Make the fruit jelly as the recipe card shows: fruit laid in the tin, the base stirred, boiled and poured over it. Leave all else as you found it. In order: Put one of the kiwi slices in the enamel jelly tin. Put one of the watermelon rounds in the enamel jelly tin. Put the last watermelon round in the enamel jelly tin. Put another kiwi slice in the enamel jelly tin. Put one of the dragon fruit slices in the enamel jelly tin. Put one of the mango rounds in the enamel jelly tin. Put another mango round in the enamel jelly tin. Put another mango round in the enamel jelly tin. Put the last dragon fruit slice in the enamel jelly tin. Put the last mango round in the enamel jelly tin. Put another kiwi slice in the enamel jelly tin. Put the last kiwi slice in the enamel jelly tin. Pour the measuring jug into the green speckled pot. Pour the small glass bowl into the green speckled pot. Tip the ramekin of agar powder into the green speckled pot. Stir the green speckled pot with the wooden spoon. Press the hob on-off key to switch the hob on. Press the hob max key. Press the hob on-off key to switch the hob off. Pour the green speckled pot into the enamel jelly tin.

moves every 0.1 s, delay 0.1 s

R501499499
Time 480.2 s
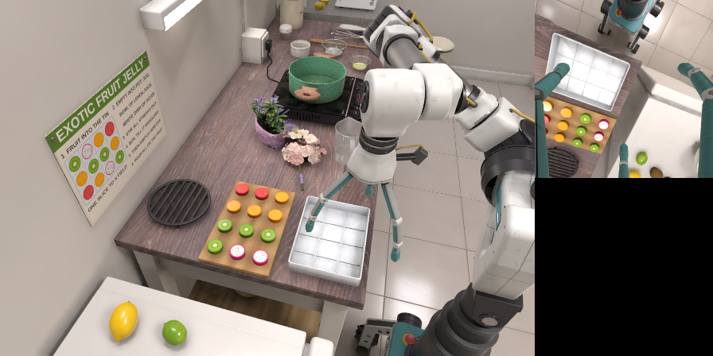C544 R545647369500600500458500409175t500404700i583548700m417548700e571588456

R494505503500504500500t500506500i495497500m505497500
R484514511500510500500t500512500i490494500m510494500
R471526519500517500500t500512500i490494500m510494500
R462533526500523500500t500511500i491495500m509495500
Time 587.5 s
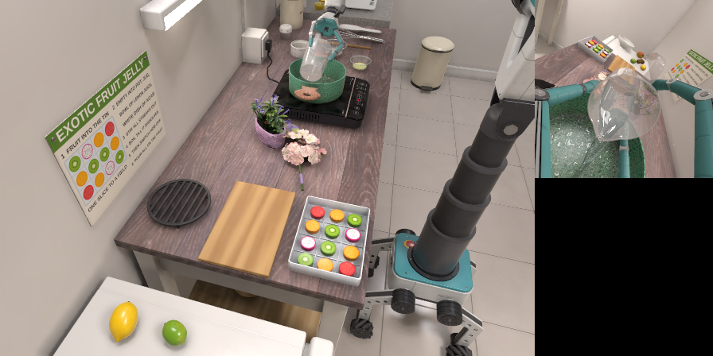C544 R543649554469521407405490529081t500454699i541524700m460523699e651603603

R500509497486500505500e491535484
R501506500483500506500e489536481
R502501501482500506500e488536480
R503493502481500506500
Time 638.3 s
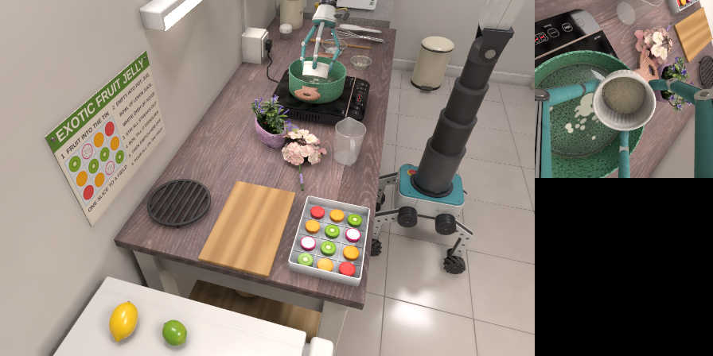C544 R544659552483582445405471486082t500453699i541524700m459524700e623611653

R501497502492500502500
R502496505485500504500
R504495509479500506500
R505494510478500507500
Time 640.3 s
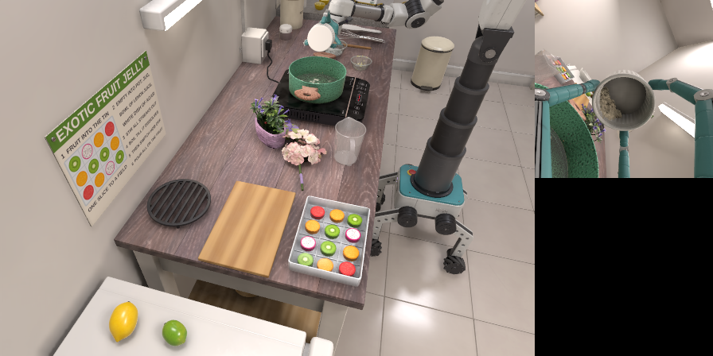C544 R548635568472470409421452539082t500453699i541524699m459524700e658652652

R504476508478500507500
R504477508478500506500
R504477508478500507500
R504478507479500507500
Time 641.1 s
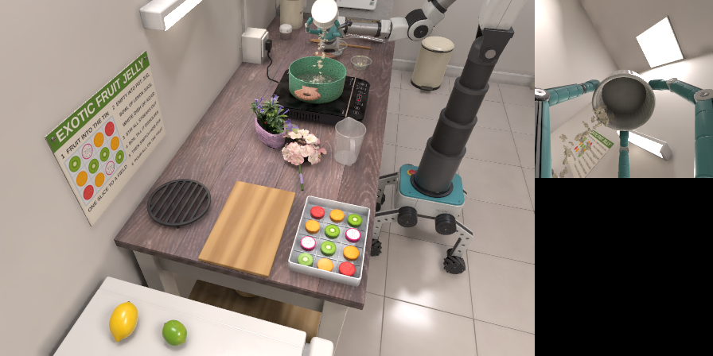C544 R550620574478433429427463557082t500453699i541524699m459524700e656655635

R501498499
hold
hold
hold
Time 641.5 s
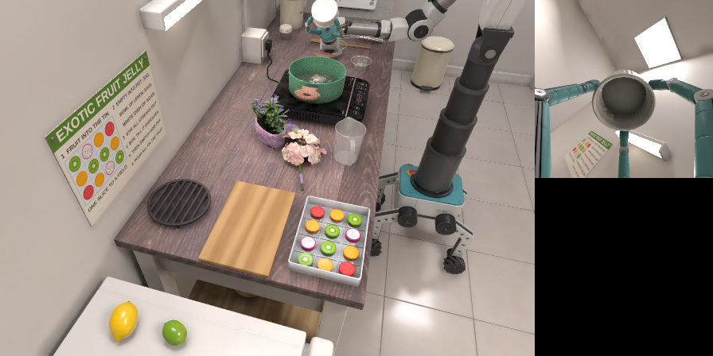C544 R550620574478433429427463557082t500453699i541524699m459524700e656655635

hold
hold
hold
hold
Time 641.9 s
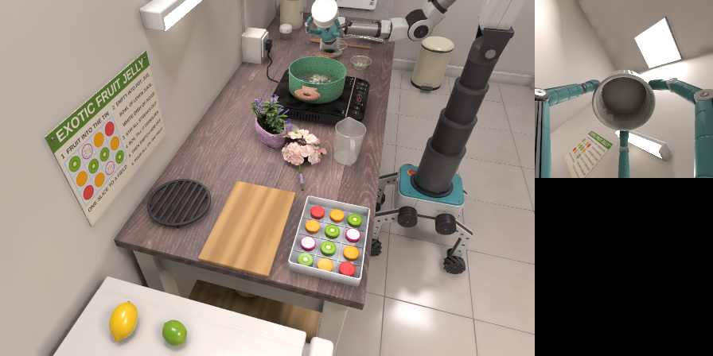C544 R550620574478433429427463557082t500453699i541524699m459524700e656655635

hold
hold
hold
hold
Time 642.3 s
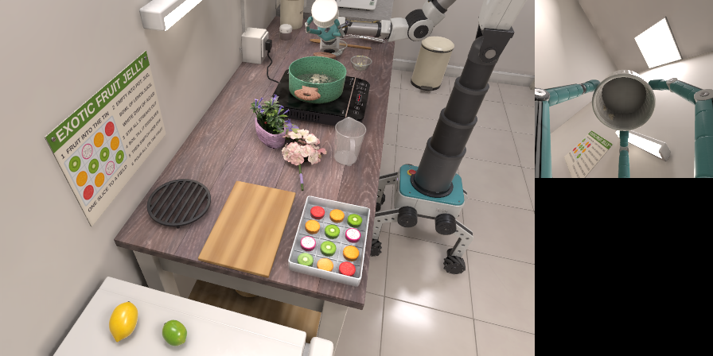C544 R550620574478433429427463557082t500453699i541524699m459524700e656655635

hold
hold
hold
Ri487494499m514493498
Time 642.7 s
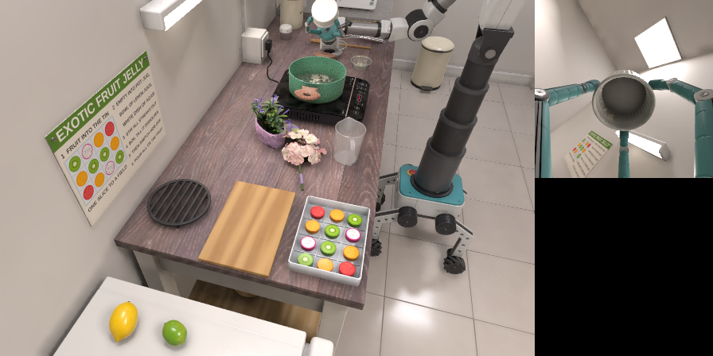C544 R550620574478433429427463557082t500453699i541524699m459524700e656655635

hold
hold
hold
hold
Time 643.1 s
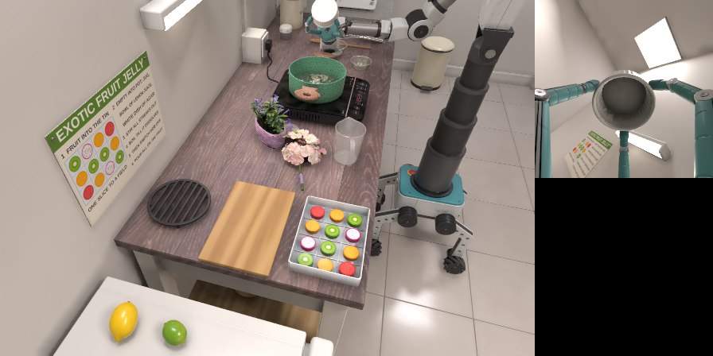C544 R550620574478433429427463557082t500454699i541525700m459524700e656655635

hold
hold
hold
hold
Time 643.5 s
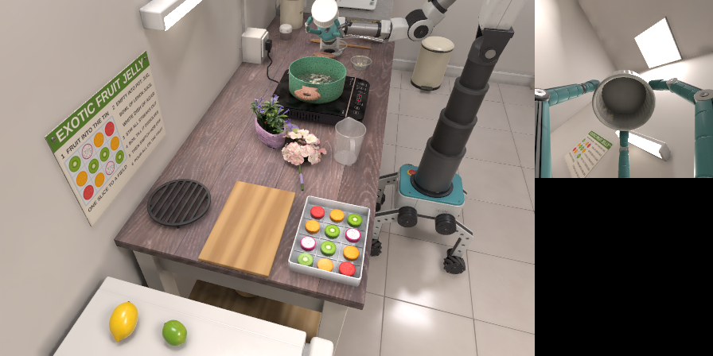C544 R550620574478433429427463557082t500454699i541525700m459524700e656655635

hold
hold
hold
hold
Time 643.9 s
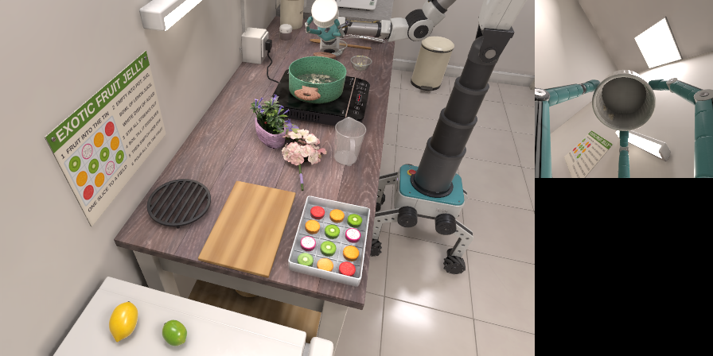C544 R550620574478433429427463557082t500454699i541525700m459524700e656655635

hold
hold
hold
Ri487493498m514494498
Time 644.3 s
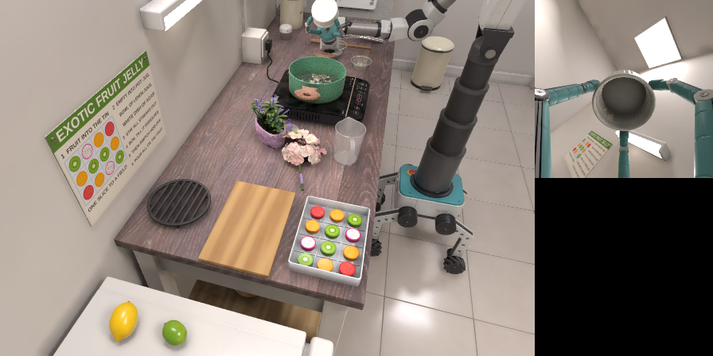C544 R550620574478433429427463557082t500454699i541525700m459524700e656655635

hold
hold
R500503496506500499500e499498512
R499509494512500497500e502497522
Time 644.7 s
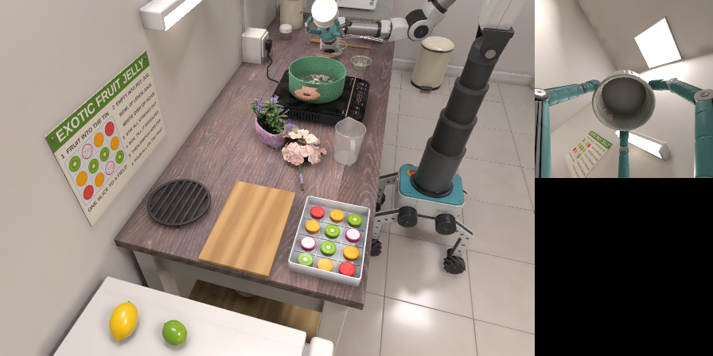C544 R550621574478434428427463557082t500454699i541525699m459525700e656655636

R498516491521500494500
R498522488527500492500
R497523492531500491500
R497523499532500490500
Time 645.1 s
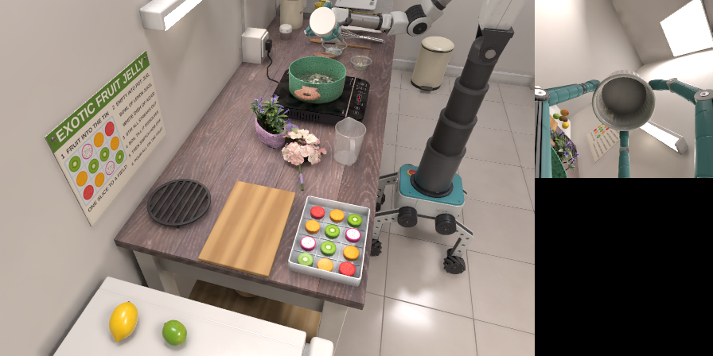C544 R548629570474459413423454544082t500454699i541525699m458525699e658653649

R496520516533500490500
R496518532533500490500
R495514548532500491500e493455564
R495512557532500491500
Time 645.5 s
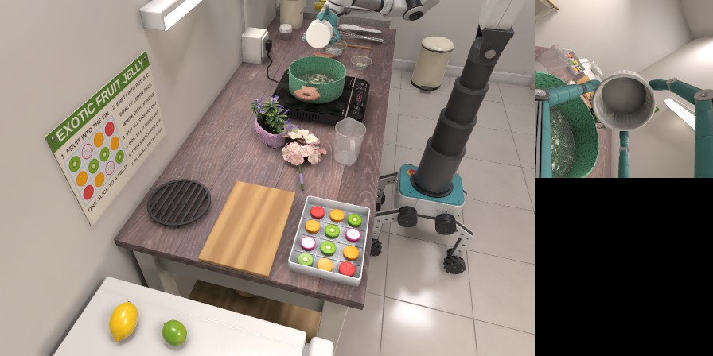C544 R547639578472499404417450525082t500454699i541525699m458525699e657642670

R495511562532500491500
R495511562532500490500
R495512561531500490500
R495514560531500491500
